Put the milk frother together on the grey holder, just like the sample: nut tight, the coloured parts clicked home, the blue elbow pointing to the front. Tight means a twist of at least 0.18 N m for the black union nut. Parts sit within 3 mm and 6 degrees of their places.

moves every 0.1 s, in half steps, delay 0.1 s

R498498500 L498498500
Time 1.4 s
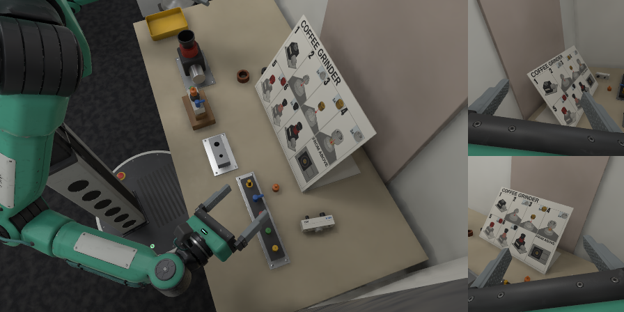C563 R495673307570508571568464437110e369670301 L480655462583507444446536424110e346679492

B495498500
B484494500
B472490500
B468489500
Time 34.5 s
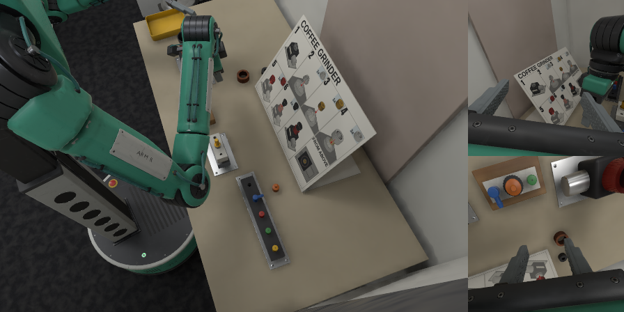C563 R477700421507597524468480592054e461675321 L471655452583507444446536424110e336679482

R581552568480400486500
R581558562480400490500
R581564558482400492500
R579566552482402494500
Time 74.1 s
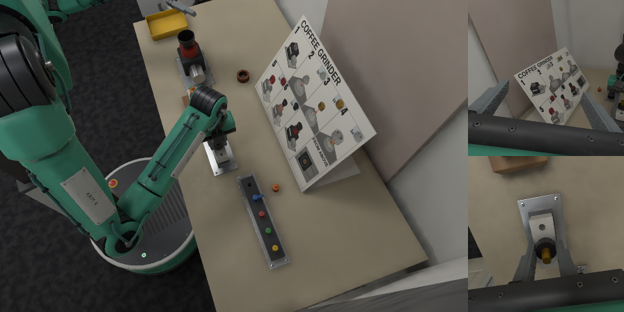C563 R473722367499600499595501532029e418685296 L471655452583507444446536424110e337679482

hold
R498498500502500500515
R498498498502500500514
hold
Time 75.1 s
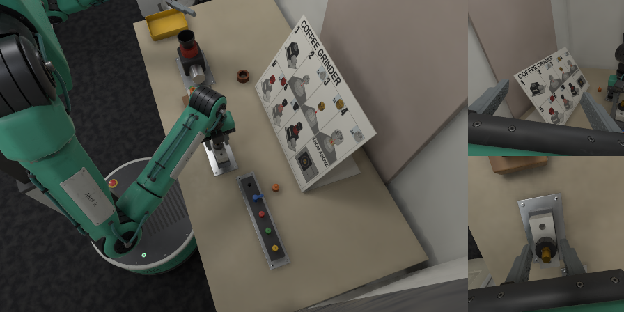C563 R473722367500600499595501532043e418685296 L471655452583507444446536424110e337679482

R500470498
R500460498
R500450496500502500500
R502444490500508500500
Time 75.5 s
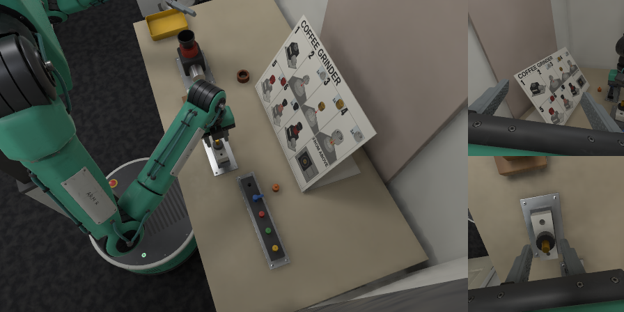C563 R473714367500600499595500532043e420685297 L471655452583507444446536424110e337679482

R511446476500522500500e512500506
R521458460500538500500e518494488
R537474439500560500500e510492478
R548490421500578502500e492496484
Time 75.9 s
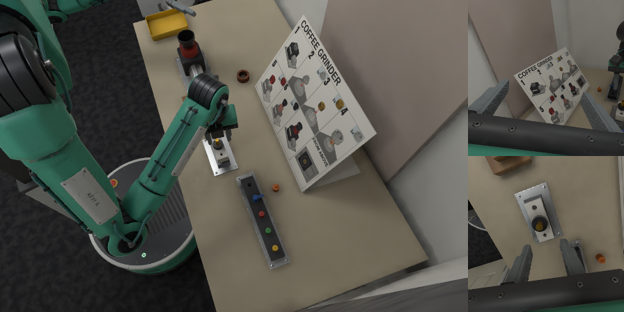C563 R477705361500600500599500511043e422685296 L471655452583507444446536424110e337679482

R556508409502590500500e472502501
R558524407502596500500e462510519
R556540409500598500500e465514533
R554548415500596500500e475514543
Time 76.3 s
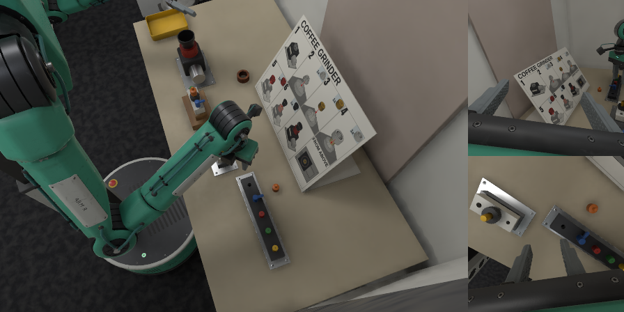C563 R489708342499600501584501446043e416685296 L471655452583507444446536424110e337679482

R546550427500586500500e477518566
R537548441498570500500e482520594
R521538462498550500500e488516594
R510524480498530498500e493510570
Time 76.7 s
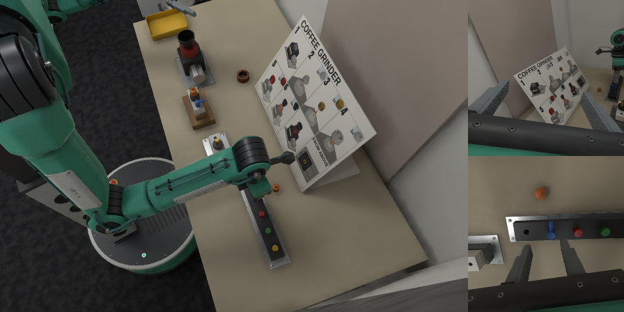C563 R499718327499600502539502408043e412689310 L471655452583507444446536424110e337679482

R504512492498514498500e499506536
Re502502512
hold
hold
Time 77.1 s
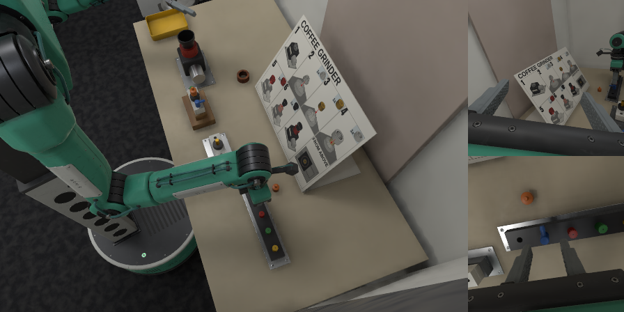C563 R500721326500600501530501405043e411690319 L471655452583507444446536424110e337679482

R498504500500498500497e500500510
R498512502498498500500e498500522
R500520504e497502534
R500524502e495502540
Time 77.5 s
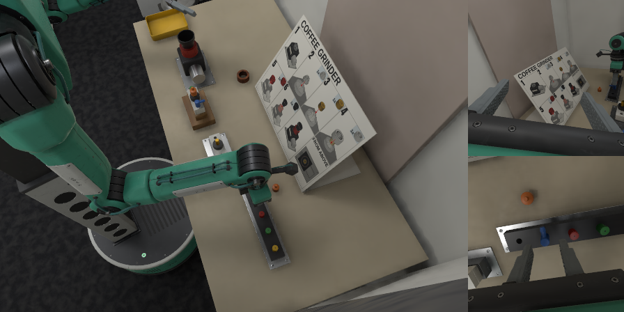C563 R500723326500600500531500405040e410690323 L471655452583507444446536424110e337679482

R498520500e497500536
R498512500e499500526
Re500500514
R498502500
